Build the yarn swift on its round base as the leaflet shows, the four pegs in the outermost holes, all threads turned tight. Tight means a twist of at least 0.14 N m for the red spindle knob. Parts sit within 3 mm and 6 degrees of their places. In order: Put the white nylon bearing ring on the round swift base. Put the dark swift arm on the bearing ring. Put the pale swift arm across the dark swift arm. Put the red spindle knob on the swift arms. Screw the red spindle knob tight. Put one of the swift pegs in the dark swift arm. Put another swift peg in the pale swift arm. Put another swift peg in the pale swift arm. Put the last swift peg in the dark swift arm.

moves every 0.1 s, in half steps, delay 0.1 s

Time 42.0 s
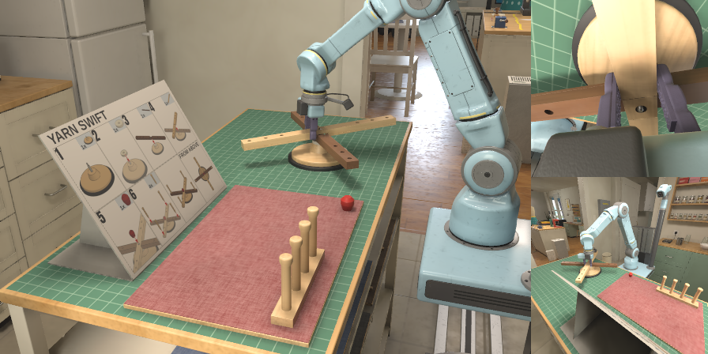C524 R534627588496600498474501597032e591531549

R500498500497500512500
hold
R500500500499500502500
R501500498
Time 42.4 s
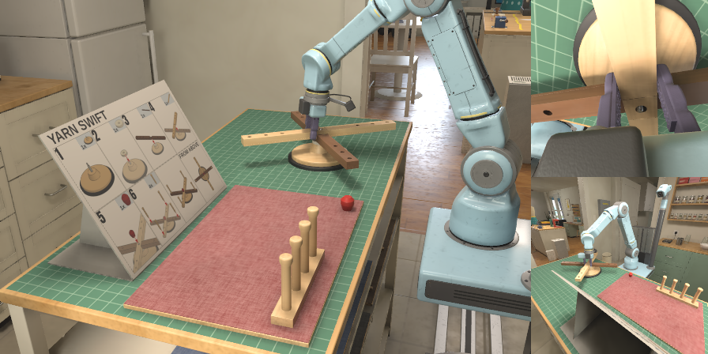C524 R534627588490599496474501597032e593531549

hold
R500504500
R498508499
R498510499
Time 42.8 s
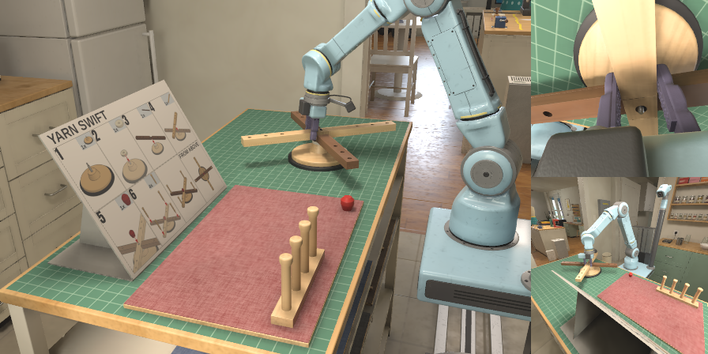C524 R534627588490599496474501597032e593531549

R500510500
hold
hold
hold
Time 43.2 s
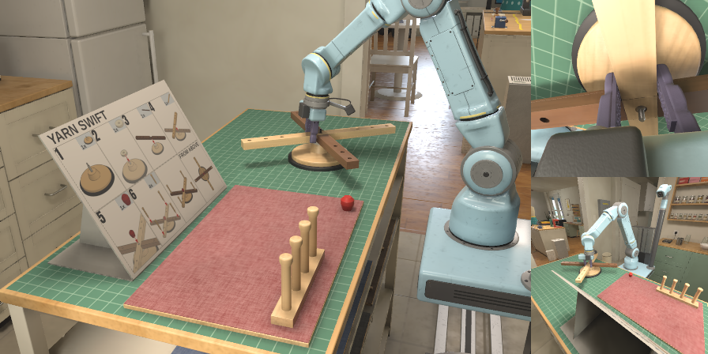C524 R534629588490599496474501597032e592531550

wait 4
R502500501500500500512
hold
R500500500
hold
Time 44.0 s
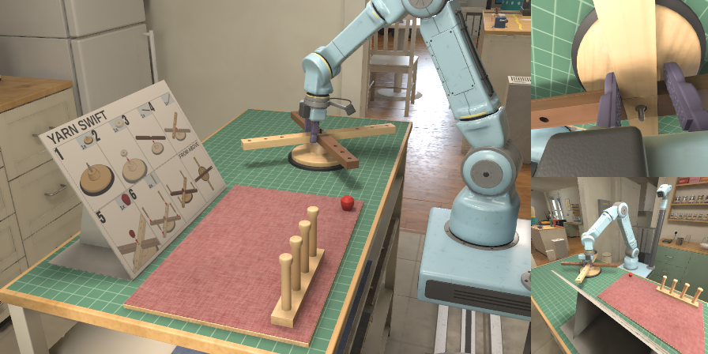C524 R534629588490599496474501597044e592531550

hold
hold
R501488496
R503472493
R504450495
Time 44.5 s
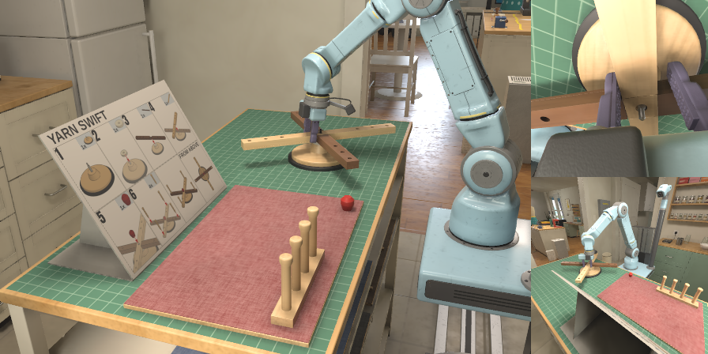C524 R534628588490599496474501597044e593531549

R503434493500498500500
R508438464501492498500
R513456430503486499500
R519478409503482497500
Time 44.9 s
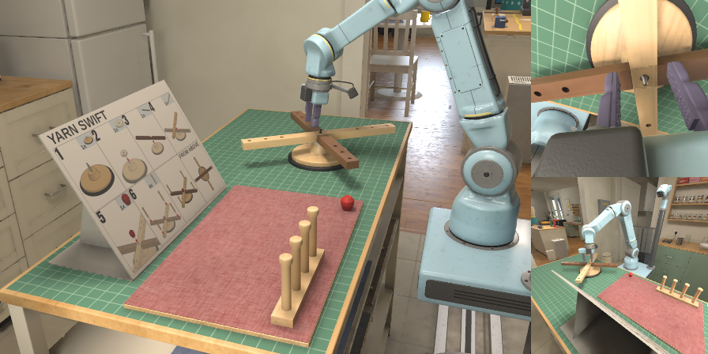C524 R535616584490599496471501596044e599527544

R522496401503480497500
R521508397501480496500
R523512397501480496500
R523514399501478496500
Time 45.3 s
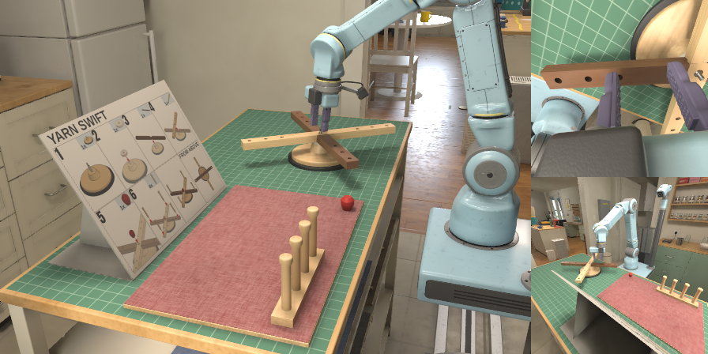C524 R540614563493600498458499591044e608524535

R521516397501478496500
R521518399503480497500
R523520399501480496500
R523522399501480496500
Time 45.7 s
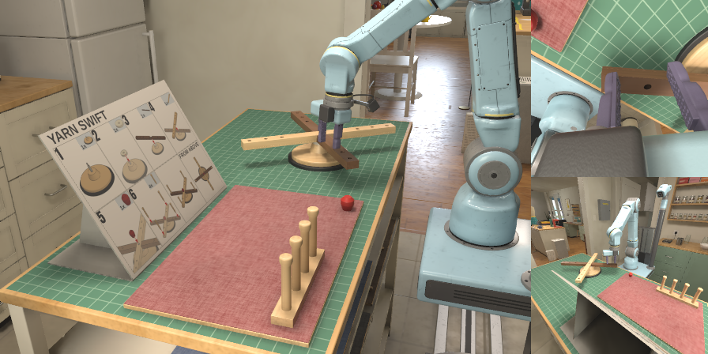C524 R544618541495600499444498583044e614522529

R520524400501480496500
R520530405501482496500
R518536417501484496500
R513532439499488497500
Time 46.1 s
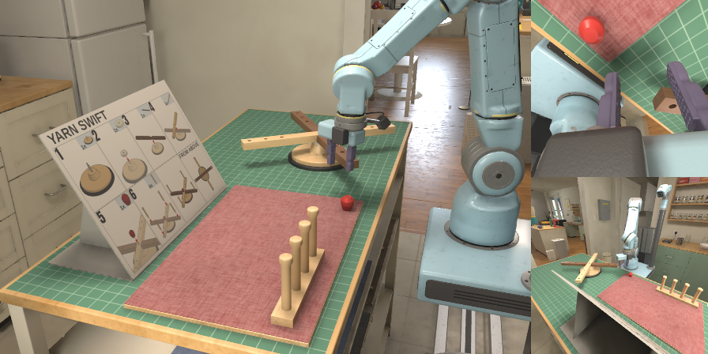C524 R549623519498600500432499574044e614522526

R508524458499492497500
R505512481
R501504496500498500500
R500500500
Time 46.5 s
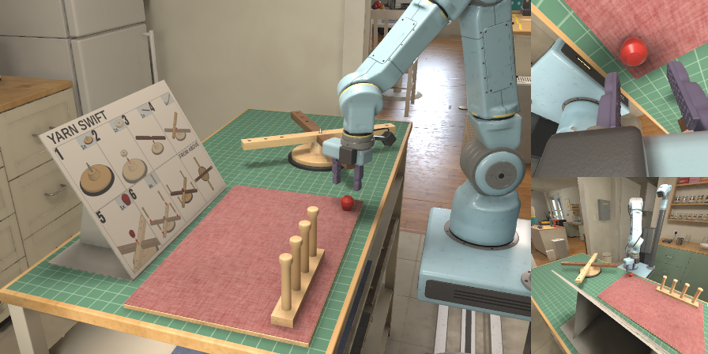C524 R551628509500600500428500569044e609523524

hold
R500502500
R501514498
R500528496
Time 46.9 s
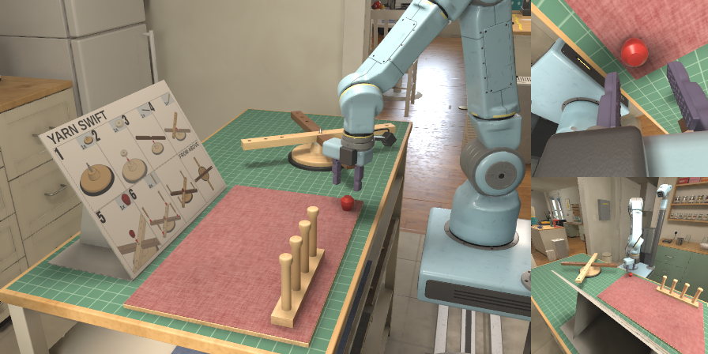C524 R551629509500600500427500569044e609523524

R499532497
R500530500
R499528502
R497526501
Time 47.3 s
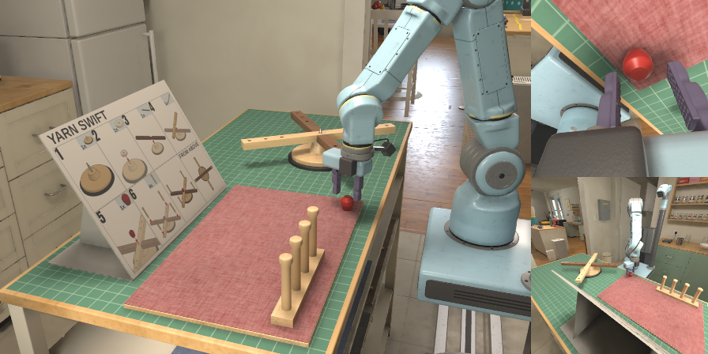C524 R551635509500600500427500569044e604524524

R497522503
R496514505
R497506503
hold
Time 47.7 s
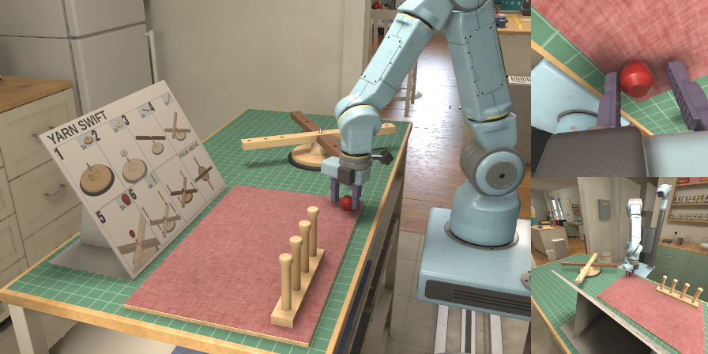C524 R550639509500600500427500569044e599526524

hold
R500500500500500500474
hold
hold
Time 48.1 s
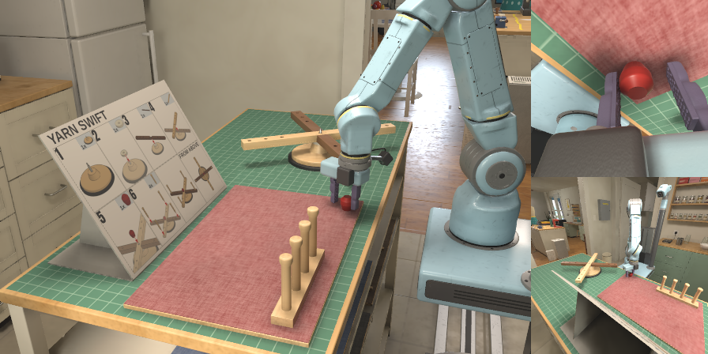C524 R550640510500600500427500569040e599526524

hold
hold
hold
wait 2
R500486500
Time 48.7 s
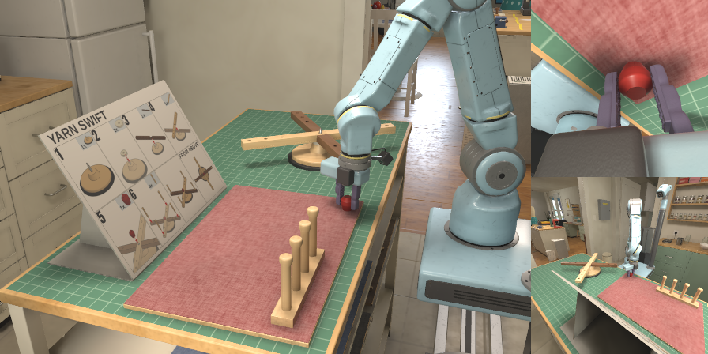C524 R550640510500600500427500569028e599526524

R500470500
R500454500
R500446500
R500452500
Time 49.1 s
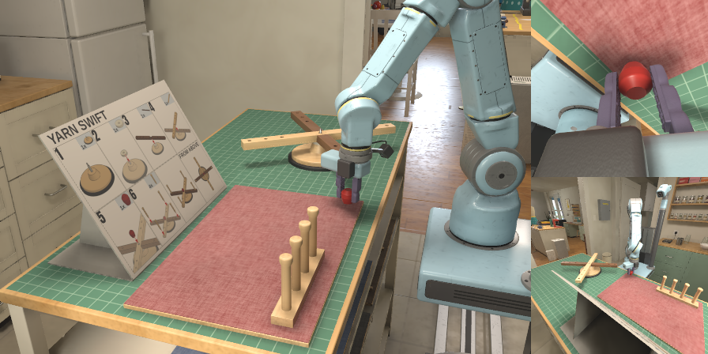C524 R550634510500600500427500569028e604524524

R500466500
R500482500
hold
hold
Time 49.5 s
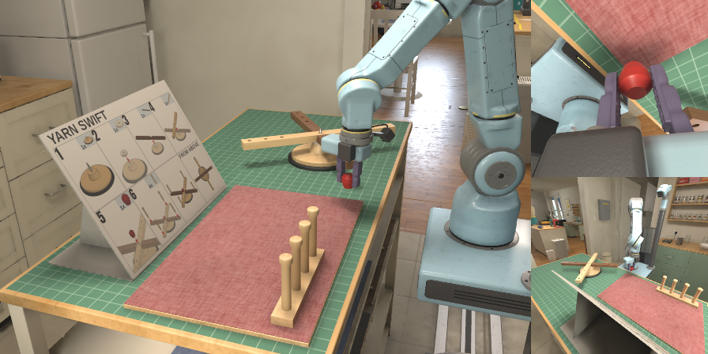C524 R550626510500600500427500569028e611523524

R497492518
R495482539
R495472561
R493466577
